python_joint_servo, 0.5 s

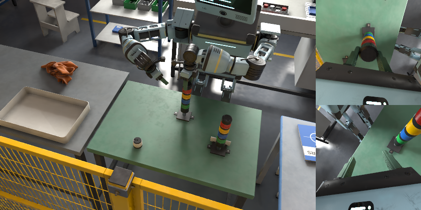R joints 90 70 -63 116 122 -96 95, 343 -279 1003, -40 43 -81, 73 69 0, 78. L joints 121 -6 -83 83 -83 97 -13, 409 -118 1051, 0 1 -100, -97 22 0, 49. Torso joints 437. Base. Camera 1543 65 2063, -67 -21 -72, -30 95 1
right.servo_j([1.575, 1.227, -1.102, 2.025, 2.123, -1.680, 1.656])
right.gripper.move(0.078)
left.servo_j([2.110, -0.112, -1.454, 1.441, -1.452, 1.694, -0.227])
left.gripper.move(0.049)
torso.move(0.437)
base.move(0.000, 0.000, 0.000)

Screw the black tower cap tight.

right.servo_j([1.574, 1.228, -1.102, 2.025, 2.123, -1.680, 1.655])
left.servo_j([2.084, -0.118, -1.424, 1.444, -1.488, 1.718, -1.299])
left.gripper.move(0.035)
